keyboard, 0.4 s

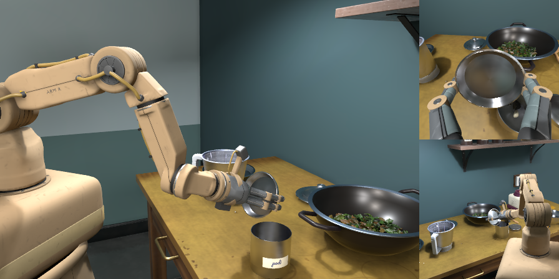R 111 297 696, 72 38 58, 62 2 -79, 88, tips 0 -53 122, 10 50 123, -10 49 123. Camera 1220, 0 24 97, 100 0 0

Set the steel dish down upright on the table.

> a25 f5 w28 k13 j18 x15
